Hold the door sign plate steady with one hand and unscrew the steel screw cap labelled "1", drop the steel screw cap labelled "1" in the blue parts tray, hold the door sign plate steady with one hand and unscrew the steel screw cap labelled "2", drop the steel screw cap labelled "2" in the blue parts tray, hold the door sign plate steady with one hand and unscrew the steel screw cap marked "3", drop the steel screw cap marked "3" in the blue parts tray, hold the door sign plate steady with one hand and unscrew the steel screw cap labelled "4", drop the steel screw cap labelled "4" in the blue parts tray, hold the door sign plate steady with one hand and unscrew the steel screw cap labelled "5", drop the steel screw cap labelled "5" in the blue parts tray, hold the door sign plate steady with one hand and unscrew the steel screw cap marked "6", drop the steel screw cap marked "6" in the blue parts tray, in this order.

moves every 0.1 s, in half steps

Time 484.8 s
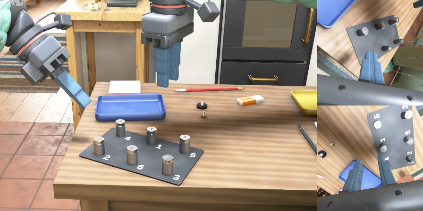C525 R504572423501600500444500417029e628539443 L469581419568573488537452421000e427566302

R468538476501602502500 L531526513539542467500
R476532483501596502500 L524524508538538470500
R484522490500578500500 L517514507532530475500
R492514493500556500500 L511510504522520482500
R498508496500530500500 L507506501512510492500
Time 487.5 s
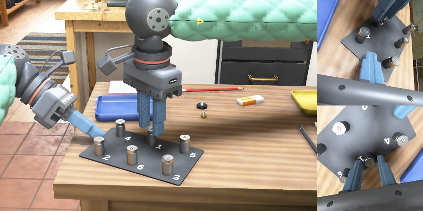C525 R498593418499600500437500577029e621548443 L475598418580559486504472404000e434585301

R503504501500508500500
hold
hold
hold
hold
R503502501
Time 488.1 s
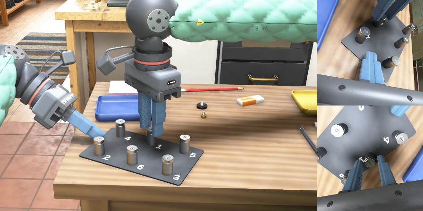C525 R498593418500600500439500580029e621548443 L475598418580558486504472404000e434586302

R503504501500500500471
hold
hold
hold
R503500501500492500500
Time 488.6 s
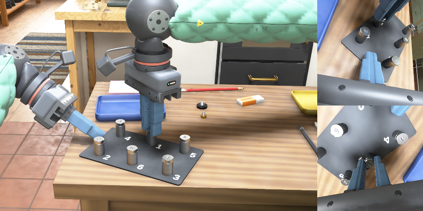C525 R498594418500600500439500580018e621548443 L475598418580558486504472404000e434586302

R503500501501454502500
R503500501501412502500
R503500501500390500500e491492500
R503500501500384500500
R503500501501386502500
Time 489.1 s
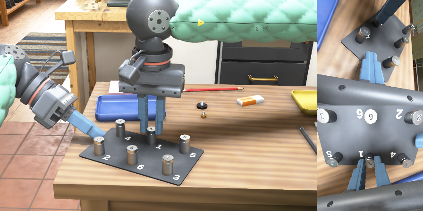C525 R498594418499600500400499509018e622548443 L475598418580558486504472404000e434586302

R503500501501386502500e496490500
R503500501502382499500
R503500501503386501500
R503500501501382502500
R503500501500384500500
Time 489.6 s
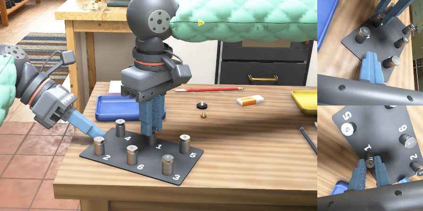C525 R498594418499600500434500425018e622547443 L475598418580558486504472404000e435585302

R503500501500382500500e491490500
R503500501500384500500
R503500501500386500500
R503500501500384500500
R503500501501384502500
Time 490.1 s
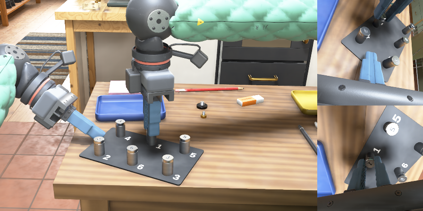C525 R498594418500600500531500405018e622547443 L475598418580558486504472404000e434586302

R503500501501382502500e496492500
R503500501500384500500
R503500501502386499500
R503500501503384501500
R503500501501384502500e496496500 L502508499
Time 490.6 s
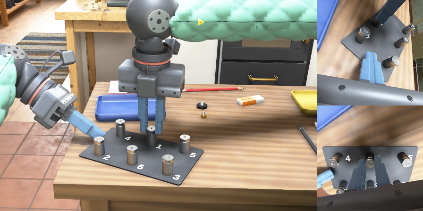C525 R498594418499600500599501490018e622546443 L475598418580558486504472404000e435585302

R503500501500384500500
R503500501500384500500
R503500501501382502500e496492500
R503500501501384502500
R503500501500384500500
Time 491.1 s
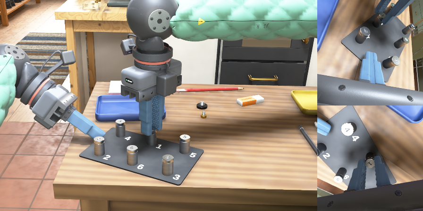C525 R498594418499600500567501575018e622545443 L475598418580558486504472404000e434586302

R503500501502392499515
R502500499501432502512
R502500499500474500500
R503500501500496500500
R503502501500508500500
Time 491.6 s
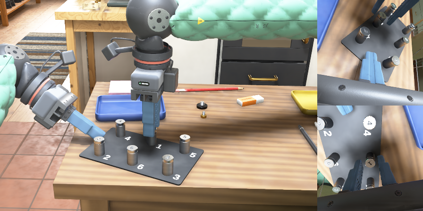C525 R498593418499600500521500598030e622546443 L475598418580558486504472404000e434586302

R503502501500546500500e498494501
R502502499500588500500
R502500499500610500500
R502502499500616500500
R503502501500616500500e496500500
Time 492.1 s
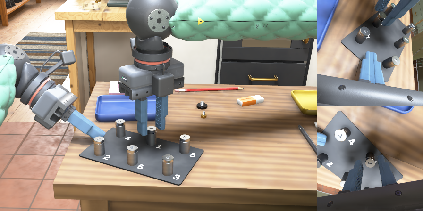C525 R498594418500600500587500550030e622546443 L475598418580558487504472404000e434586302

R503502501498614501500
R502500499498616501500e496498500
R502502499500616500500
R502500499500616500500
R503502501500616500500e498498501
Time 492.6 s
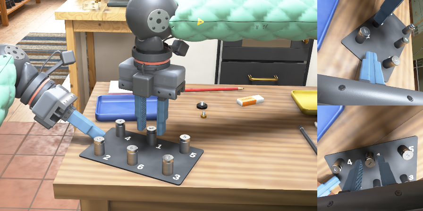C525 R498594418500600500587500450030e622546443 L475598418580558487504472404000e434585302

R503500501498614501500
R503500501500616500500
R503502501500618500500
R502502499500614500500e496500500
R502500499498616501500
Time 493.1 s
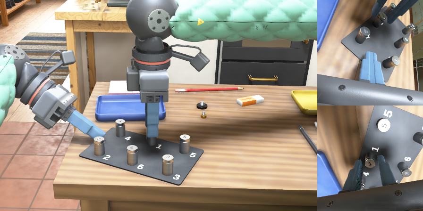C525 R498593418500600500501500400030e622547443 L475598418580558486504472404000e434586302

R502500499500616500500
R503502501500616500500e491498500
R503502501500616500500
R503502501500616500500
R503500501500614500500
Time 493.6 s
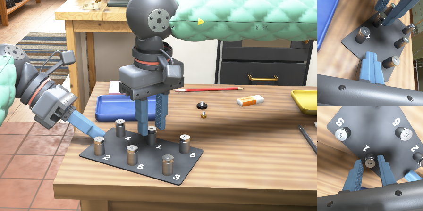C525 R498593418499600500420500440030e622547443 L475598418580558487504472404000e434586302

R502502499498616501500e493498499
R502500499498616501500
R503500501500616500500
R503504501500614500500
R502502499500614500500e491500500
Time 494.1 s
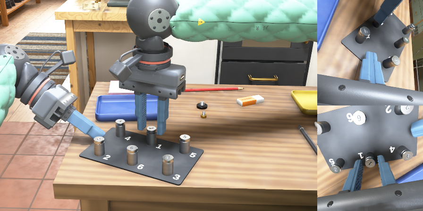C525 R498593418499600500408499540030e622548443 L475598418580558487504472404000e434585302

R502502499500606500500
R503500501500568500500
R503500501498528501500
hold
hold
hold
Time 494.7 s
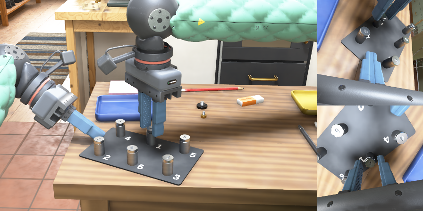C525 R498593418499600500440500580030e622548443 L475598418580558487504472404000e434586302

R502504499500500500470
hold
hold
hold
hold
hold
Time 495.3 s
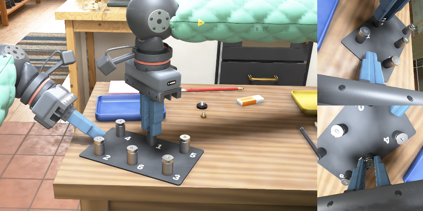C525 R498594418499600500440500580018e622548443 L475598418580558487504472404000e434586302

R503502501500492500500
R503502501500454500500
R503500501500412500500e496494500
R503500501500388500500
R503500501503386501500
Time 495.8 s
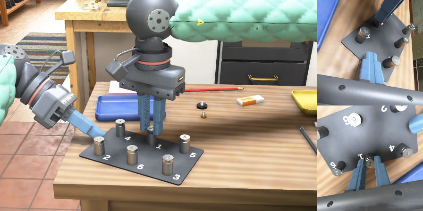C525 R498594418500600499408500539018e622547443 L475598418580558487504472404000e434585302

R503500501503384501500e491494500
R503500501500384500500
R503500501500386500500
R503500501501384502500e496492500
R503500501501382502500
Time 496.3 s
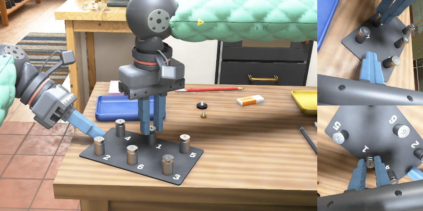C525 R498594418500600500415500448018e622547443 L475598418580558487504472404000e434586302

R503500501501386502500
R502500499500386500500
R500500500500384500500e491494500
R500500500501386502500
R502500499501386502500
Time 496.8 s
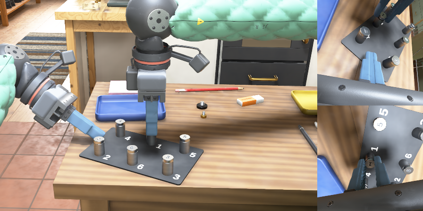C525 R498594418500600500512500401018e622546443 L475598418580559486504472404000e434586302

R502500499501386502500
R502500499500384500500e491494500
R502500499500384500500
R502500499501386502500
R502500499501386502500e493496499
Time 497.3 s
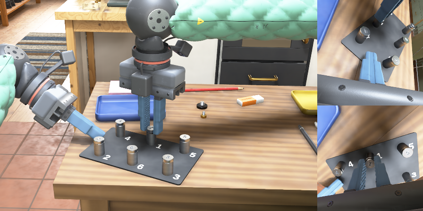C525 R498593418499600500592500461018e622546443 L475598418580558486504472404000e434586302

R502500499500386500500
R502500499500384500500
R502500499501384502500
R504500498501384502500e496492500
R504500498500384500500
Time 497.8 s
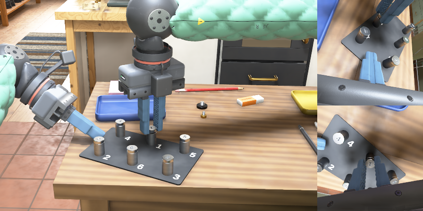C525 R498593418499600500586501551018e622545443 L475598418580558487504472404000e434586302

R504500498500386500500
R504500498500392500515
R504500498500432500512
R504500498500472500500
hold
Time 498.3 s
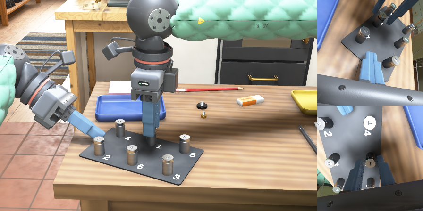C525 R498593418499600500521500598028e622545443 L475598418580558486504472404000e434586302

R503502501500508500500
R501504502499546498500
R501502502499588498500e491498500
R503502501500612500500
R503500501500618500500e498494501
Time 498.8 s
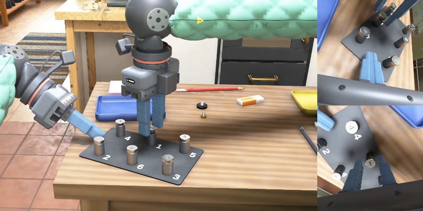C525 R498593418500600500567500574030e622545443 L475598418580559487504472404000e434585302

R503502501498616501500
R503500501500618500500
R503502501500614500500
R502502499500614500500e498498501
R502502499498614501500
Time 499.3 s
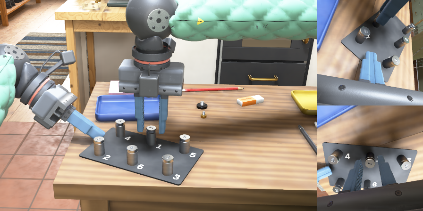C525 R498593418500600500599500489030e622546443 L475598418580558487504472404000e434586302

R502500499500614500500
R503502501500616500500
R503502501500614500500e496498500
R503502501500616500500
R502500499500616500500
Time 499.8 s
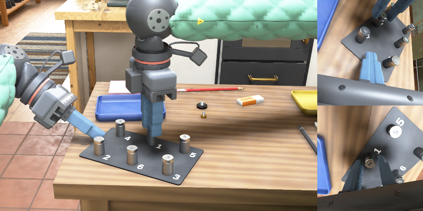C525 R498593418500600500531500405030e622546443 L475598418580559487504472404000e434585302

R502502499500614500500
R503500501500616500500e498498501
R503500501500616500500
R503500501500614500500
R502502499500616500500
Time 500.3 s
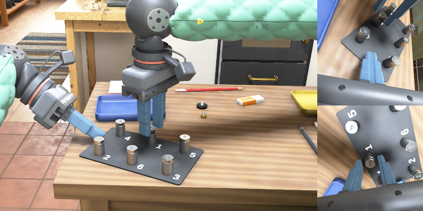C525 R498593418500600500434500425030e621547443 L475598418580558487504472404000e434586302

R502502499500616500500e498498501
R502502499500614500500
R503500501500616500500
R503500501500616500500
R503502501500614500500e496500500
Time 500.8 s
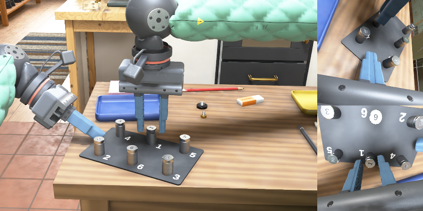C525 R498593418500600500400500509030e621547443 L475598418580558487504472404000e434586302

R502502499498616501500
R502502499498610501500
R503502501500568500500
R503502501500526500500
hold
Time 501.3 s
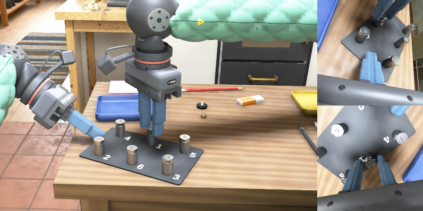C525 R498593418499600500440500580030e622548443 L475598418580558487504472404000e434585302

hold
R502500499500500500470
hold
hold
R503502501
hold
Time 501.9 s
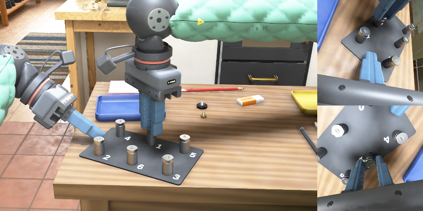C525 R498593418499600500440500580018e622548443 L475598418580558487504472404000e434585302

hold
hold
hold
R503502501500492500500
R503502501500454500500e491492500
R503502501501412502500
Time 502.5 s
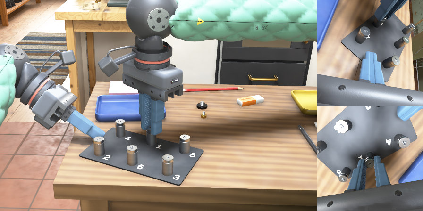C525 R498593418500600499424500565017e622548443 L475598418580558487504472404000e434586302

R503502501501390502500
R503502501503384501500
R503502501503382501500e496494500
R503502501501384502500
R503502501500386500500
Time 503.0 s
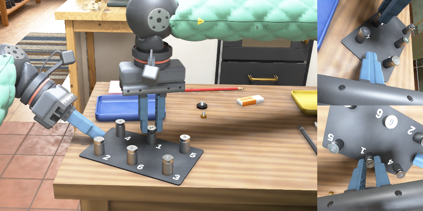C525 R498593418499600500406499467017e622547443 L475598418580558487504472404000e434585302

R503502501500384500500e491494500
R503502501501386502500
R503502501501386502500
R503502501501382502500
R503502501500382500500e491494500
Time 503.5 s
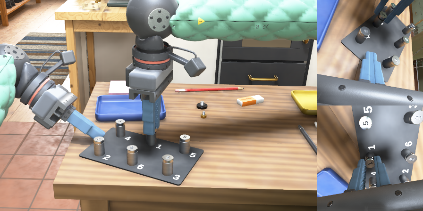C525 R498593418499600500481500402018e622547443 L475598418580558487504472404000e434586302

R503502501500386500500 Le496498497
R502502499500386500500
R503502501501384502500
R502502499501384502500
R503502501500384500500
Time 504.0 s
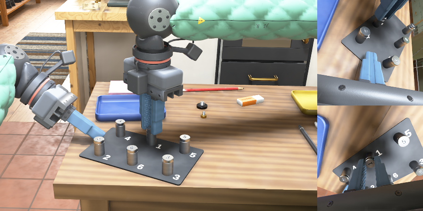C525 R498593418499600500575500434018e622546443 L475598418580558487504472404000e434585302

R502502499502384499500e491496500
R502502499501386502500
R502502499501384502500
R503502501500384500500e491494500
R503502501500386500500
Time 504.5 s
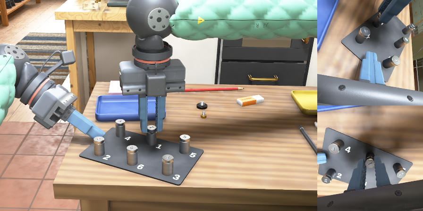C525 R498593418500600500595501531018e622545443 L475598418580558487504472404000e434585302

R502502499500384500500
R503502501501382502500
R503502501501386502500e493494499
R503500501503392501515
R503502501502432499512
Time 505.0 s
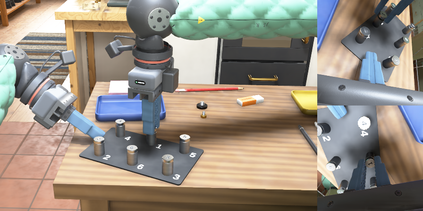C525 R498593418499600500532500595018e622545443 L475598418580559487504472404000e434585302

R502502499500474500500
hold
R503500501500508500500
R503500501500546500500
R502500499500588500500
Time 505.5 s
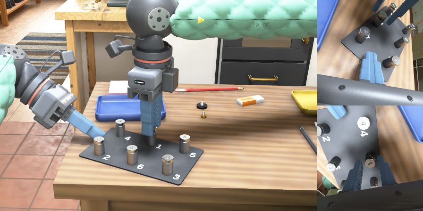C525 R498593418499600500542500591030e622545443 L475598418580558487504472404000e434585302

R502502499500612500500e491496500
R503502501500614500500
R503500501498618501500
R503500501498614501500
R503502501500616500500e496500500
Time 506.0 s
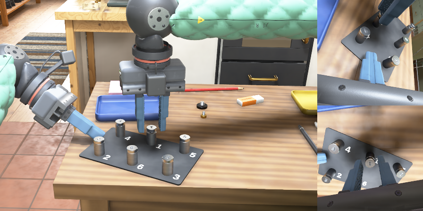C525 R498593418499600500598501521030e622546443 L475598418580558487504472404000e434585302

R502502499500616500500
R502500499500614500500
R504502498498616501500e496498500
R503500501500618500500
R503500501500614500500
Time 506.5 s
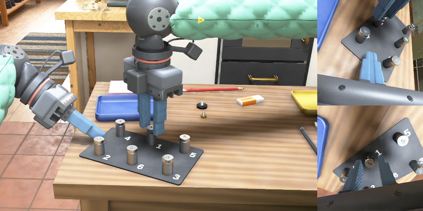C525 R498593418500600500559500420030e622545443 L475598418580558487504472404000e434585302

R502502499500614500500
R503502501500618500500e496502500
R503502501500614500500
R503500501500614500500e498496501
R502502499500616500500
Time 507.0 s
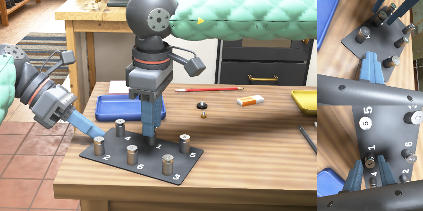C525 R498593418500600500460500408030e622546443 L475598418580558487504472404000e434585302

R502500499500618500500
R502502499500614500500
R503502501500616500500e496498500
R503502501500614500500
R503500501500616500500
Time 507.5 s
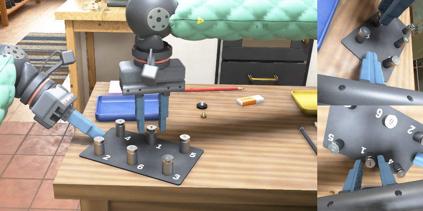C525 R498593418500600500402500478030e622546443 L475598418580559487504472404000e434585302

R502502499500616500500
R502502499498614501500e496498500
R502502499498618501500
R503500501500606500500
R503502501500568500500
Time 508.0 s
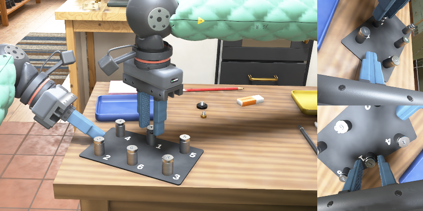C525 R498593418499600500431500572030e622547443 L475598418580558487504472404000e434585302

hold
R503502501500504500500
hold
R502500499500500500471
hold
hold
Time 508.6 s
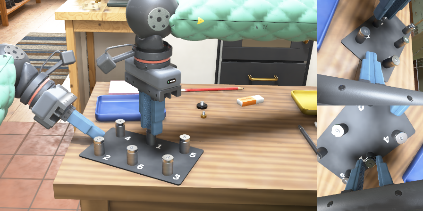C525 R498593418499600500440500580018e622547443 L475598418580558487504472404000e434585302

hold
hold
hold
R503502501500492500500
R503502501500452500500
R503502501500412500500e498494501
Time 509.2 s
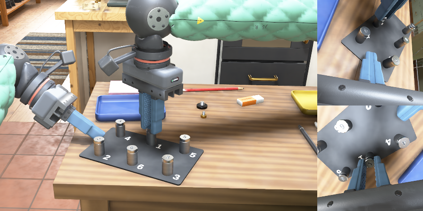C525 R498593418500600500424500565017e622548443 L475598418580558487504472404000e434585302

R503502501501390502500
R503502501501384502500
R503502501503384501500
R503502501501384502500e496496500
R503502501501386502500
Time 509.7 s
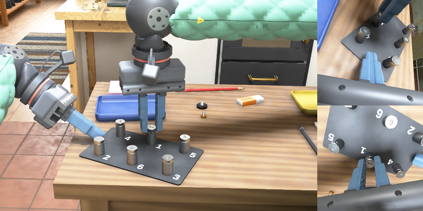C525 R498593418500600500405499468017e622547443 L475598418580559487504472404000e434585302

R503502501501386502500
R503502501501384502500e496496500
R503502501500384500500
R503502501500384500500
R503502501501384502500e496496500
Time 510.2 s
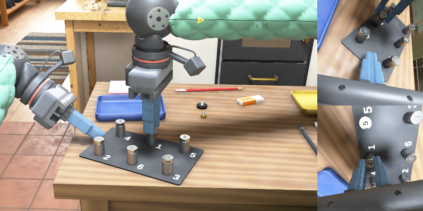C525 R498593418500600500481500402017e622546443 L475598418580558487504472404000e434585302

R503502501501384502500
R503502501500384500500
R503502501500386500500
R502502499500384500500e491492500
R502502499500386500500
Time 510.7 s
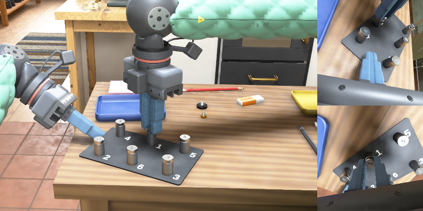C525 R498593418499600500567500426017e622546443 L475598418580558487504472404000e434585302

R502502499501384502500
R502502499501384502500
R502502499500384500500e491494500
R502502499500384500500
R502502499501384502500
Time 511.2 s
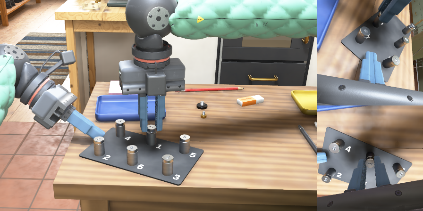C525 R498593418500600500598500522017e622545443 L475598418580558487504472404000e434586302

R503502501501386502500
R503502501500386500500e496496500
R503502501500384500500
R503502501501392502514
R503502501501430502512
